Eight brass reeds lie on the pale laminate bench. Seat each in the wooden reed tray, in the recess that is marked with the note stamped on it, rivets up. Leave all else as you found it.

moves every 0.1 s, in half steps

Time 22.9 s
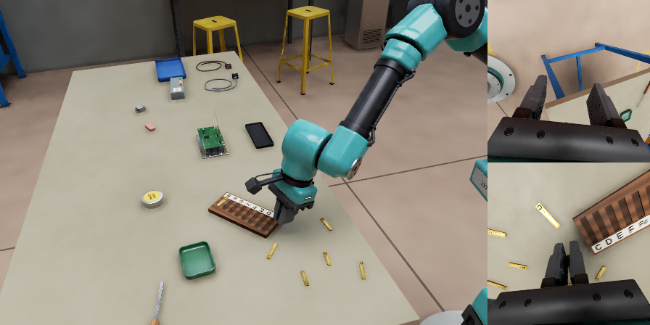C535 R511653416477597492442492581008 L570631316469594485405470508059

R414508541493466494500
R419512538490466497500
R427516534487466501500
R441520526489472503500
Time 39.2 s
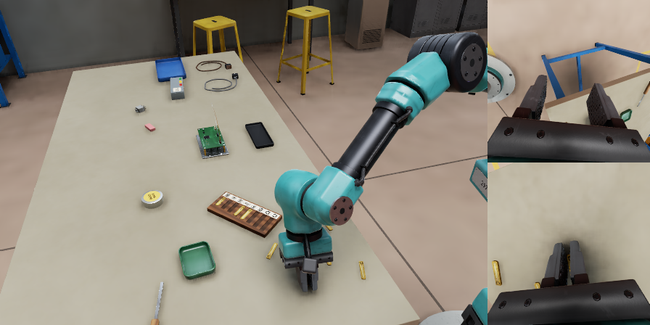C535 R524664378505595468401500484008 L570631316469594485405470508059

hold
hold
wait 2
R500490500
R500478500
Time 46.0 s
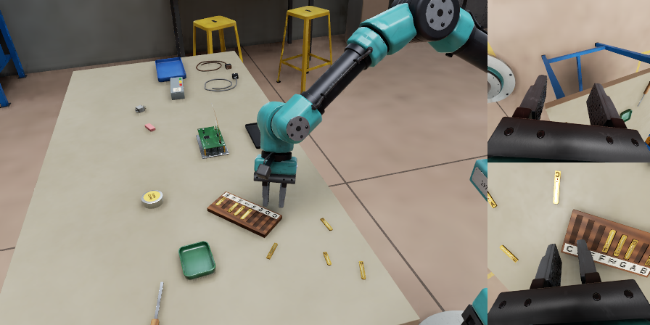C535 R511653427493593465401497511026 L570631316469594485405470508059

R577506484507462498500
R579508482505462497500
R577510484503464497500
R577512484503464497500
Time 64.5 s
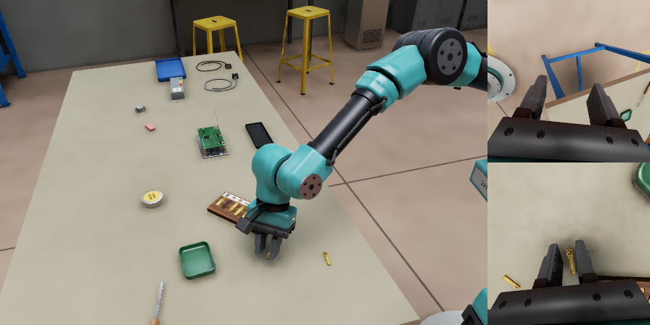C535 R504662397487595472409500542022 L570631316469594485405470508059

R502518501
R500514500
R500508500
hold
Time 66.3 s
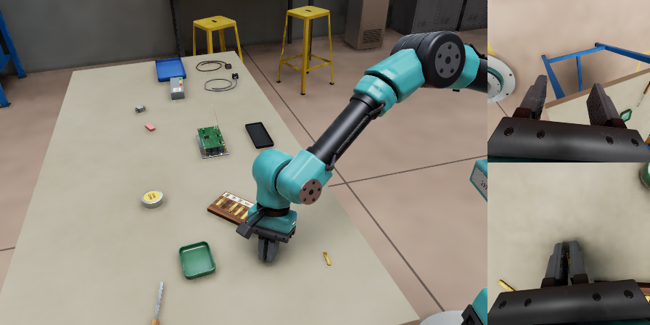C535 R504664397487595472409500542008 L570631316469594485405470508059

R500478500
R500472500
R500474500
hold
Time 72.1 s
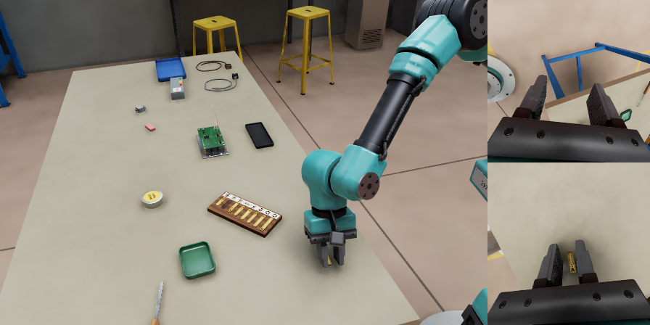C535 R538663391505595468401500485022 L570631316469594485405470508059

R500518500
R500512500
R500508500
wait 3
R500500500
R500498500
hold
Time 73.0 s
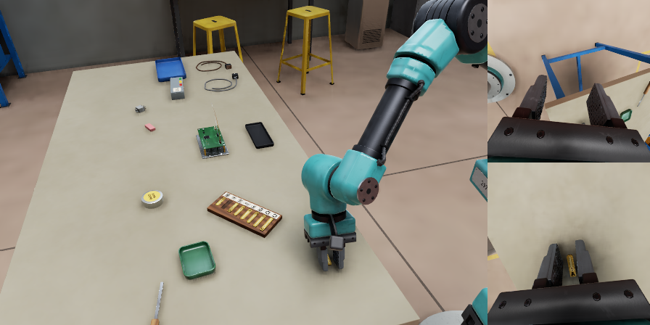C535 R538665391505595468401500485022 L570631316469594485405470508059

R500498500500498500478
R500500500
hold
hold
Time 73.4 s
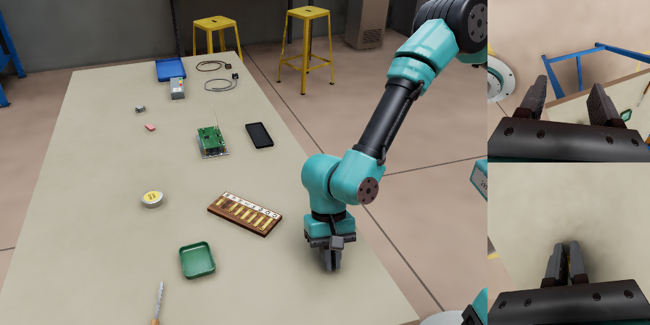C535 R538664391505595468401500484008 L570631316469594485405470508059

hold
hold
R500488500
R500476500
R500472500
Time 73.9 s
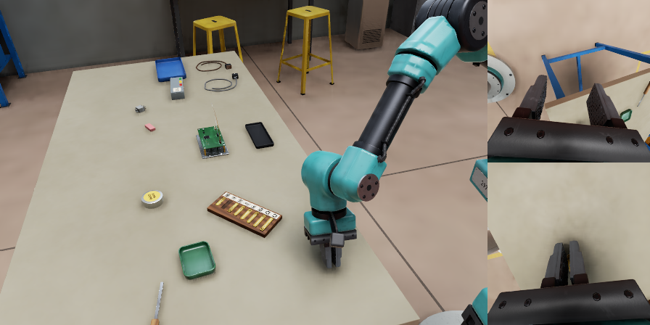C535 R538662391505595468401500484008 L570631316469594485405470508059

R500476500
R500484500
hold
hold
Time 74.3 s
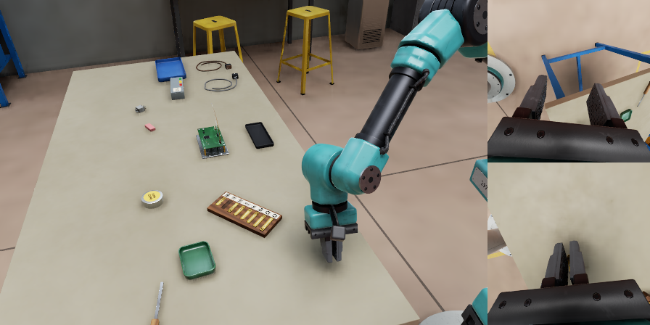C535 R538658391505595468401500484008 L570631316469594485405470508059

hold
R485488510500506500500
R467476524500512500500
R446474539498518499500
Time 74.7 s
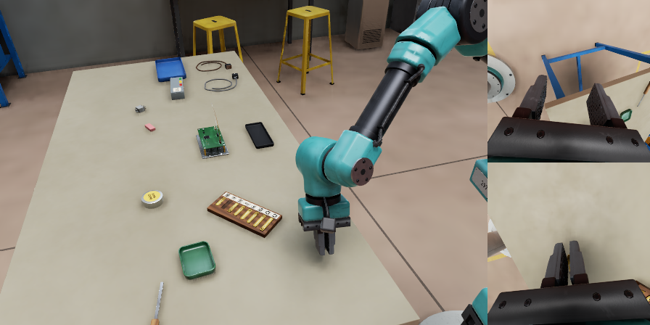C535 R533655394503595468400500490008 L570631316469594485405470508059

R430482552500524500500
R422490560500526500500
R420494557500526500500
R420496559500528500500
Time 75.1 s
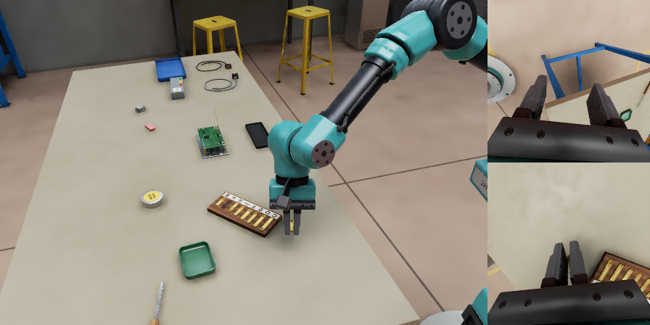C535 R516653407497594467400500510008 L570631316469594485405470508059

R420498559500530500500
R419502561500530500500
R420504557502528501500
R420506559501528502500
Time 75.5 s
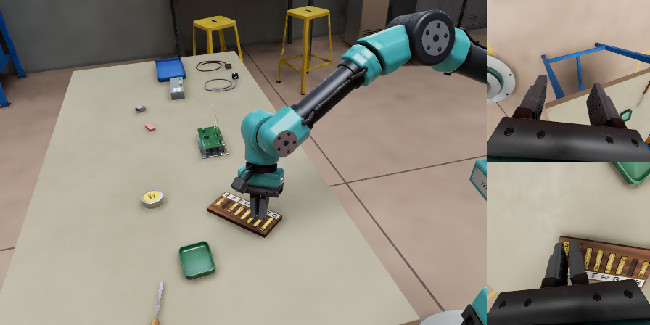C535 R498653420490595469405501531008 L570631316469594485405470508059

R420508557499528502500
R420512559500530500500
R425516556500528500500
R437520547501524502500
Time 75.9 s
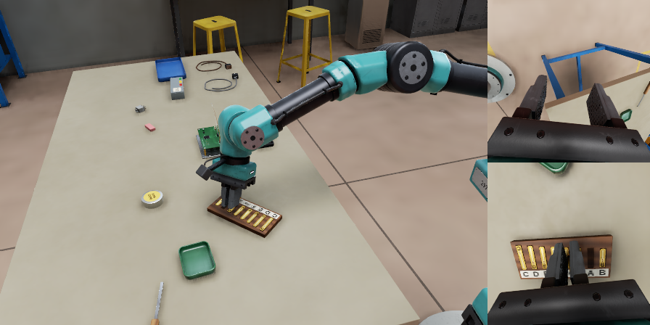C535 R481656432484595472414501551008 L570631316469594485405470508059

R453524535501518502500
R472520519500510500500
R488514507500504500500
R496506501
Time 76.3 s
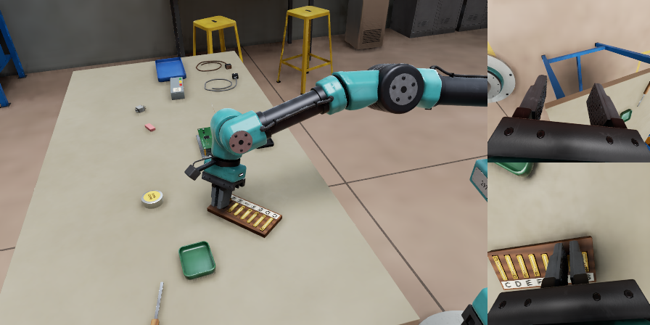C535 R476659436482595473417500556008 L570631316469594485405470508059

hold
hold
hold
R502502501
R502506501
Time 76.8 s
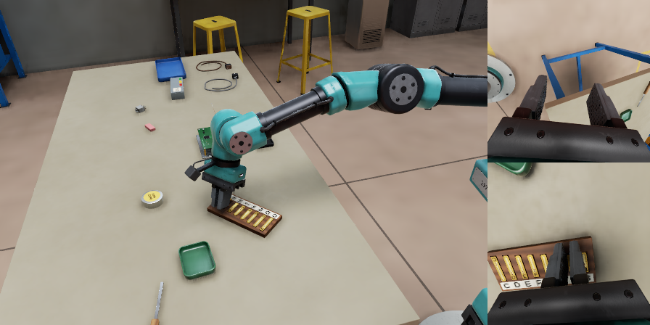C535 R476660436482595473417500556008 L570631316469594485405470508059

R501508502
R500508500
R500504500
hold
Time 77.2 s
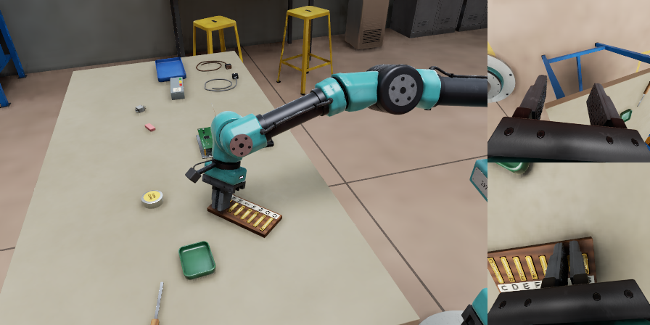C535 R476661436482595473417500556008 L570631316469594485405470508059

hold
hold
R500502500500502500510
R500502500500502500504
R500498500500500500514
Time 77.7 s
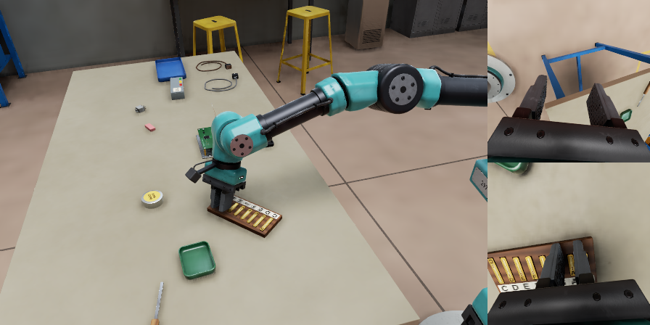C535 R476661436481595473418500557014 L570631316469594485405470508059

R500486500
R500474500
R500474500
R500484500
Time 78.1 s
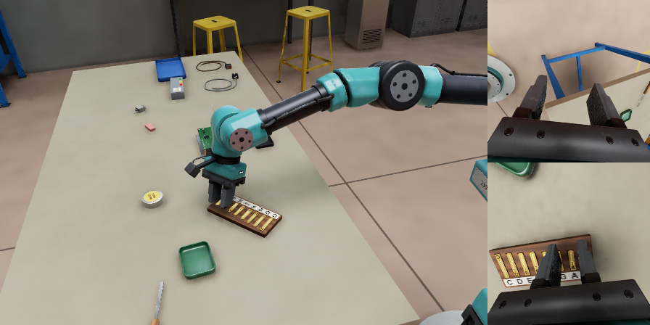C535 R476657436482595473418500557026 L570631316469594485405470508059

hold
hold
hold
R516482502500500500512
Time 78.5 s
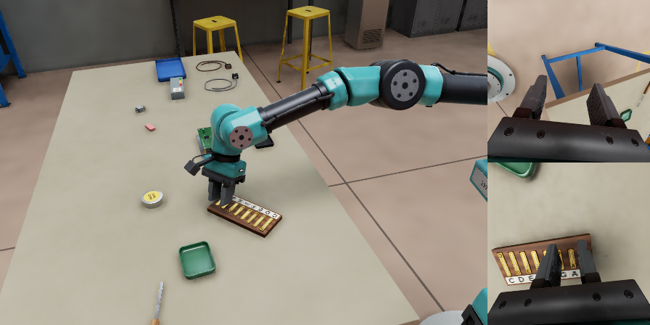C535 R476656436482595473418500557026 L570631316469594485405470508059

R536464506500500500535
R555444511
R569438514500500500540
R572430515500500500536
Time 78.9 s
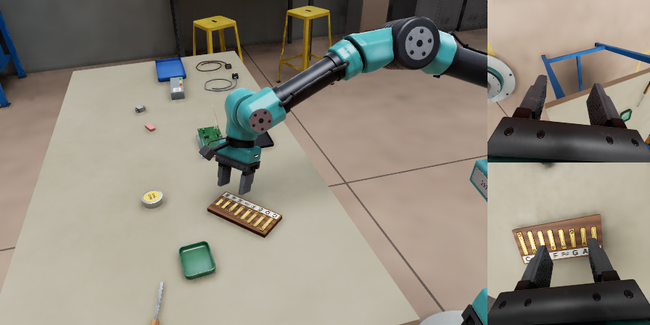C535 R487646438481594473418500557057 L570631316469594485405470508059

R572432515501500498537
R573430514
R571434513
R561442512
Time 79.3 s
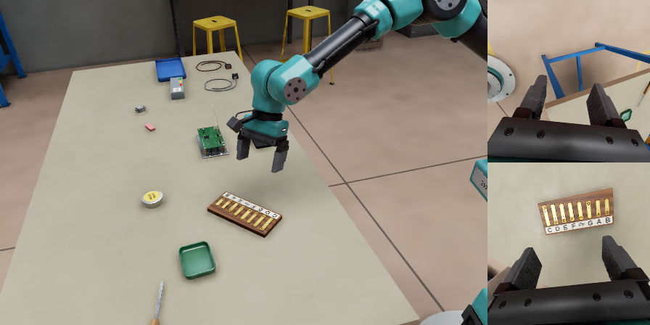C535 R503631441481595473418500557093 L570631316469594485405470508059

R545456510
R529472506
R516486502
hold
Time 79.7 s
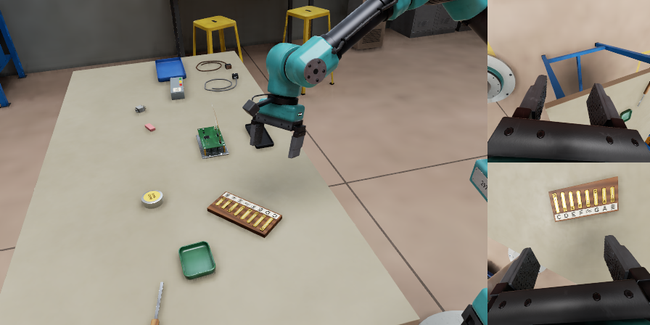C535 R511624443481595473418500557094 L570631316469594485405470508059

R500498500
hold
R500500500
hold
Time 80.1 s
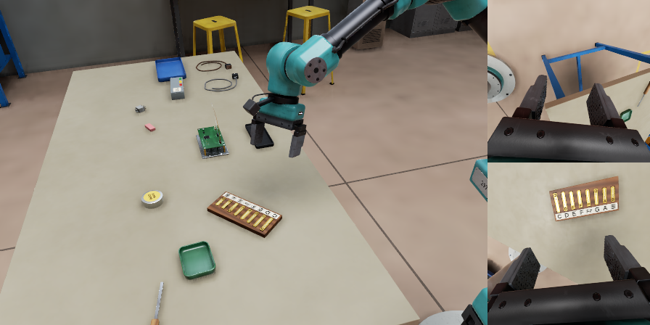C535 R511624443482595473418500557094 L570631316469594485405470508059

hold
hold
hold
hold
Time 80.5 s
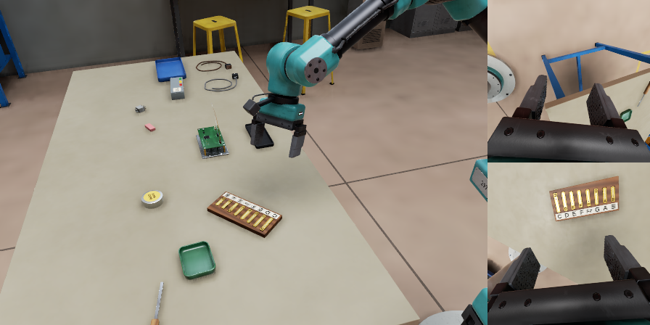C535 R511624443482595473418500557094 L570631316469594485405470508059

done
